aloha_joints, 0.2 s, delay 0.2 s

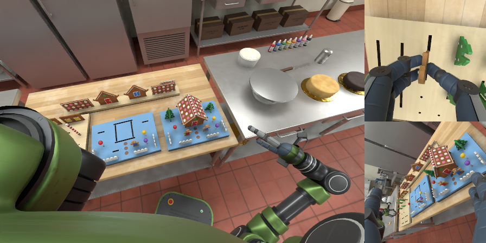R joints 38 -11 128 112 -101 92, 416 -190 1197, 57 74 -36, 22 -56 -80, 126, tips 0 -75 146, 12 74 147, -12 74 147. L joints 87 31 67 27 -74 116, 140 845 957, -13 9 -99, 88 48 -8, 1, tips 0 8 145, 12 -11 146, -12 -10 146. Torso joints 733. Base. Camera 96 21 1723, 50 13 -86, 26 -97 0
[1.523, 0.542, 1.171, 0.479, -1.289, 2.025, 0.01, 0.000, 0.008, 0.145, 0.012, -0.011, 0.146, -0.012, -0.010, 0.146, 0.668, -0.200, 2.241, 1.953, -1.770, 1.606, 1.00, 0.000, -0.075, 0.146, 0.012, 0.074, 0.147, -0.012, 0.074, 0.147, 0.733, 0.000, 0.000, 0.000]

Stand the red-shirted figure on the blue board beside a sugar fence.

[1.400, 0.253, 1.664, 0.382, -1.424, 2.240, 0.00, 0.000, -0.008, 0.137, 0.012, 0.001, 0.142, -0.012, 0.003, 0.141, 0.667, -0.200, 2.241, 1.953, -1.769, 1.606, 1.00, 0.000, -0.075, 0.146, 0.012, 0.074, 0.147, -0.012, 0.074, 0.147, 0.733, 0.000, 0.000, 0.000]
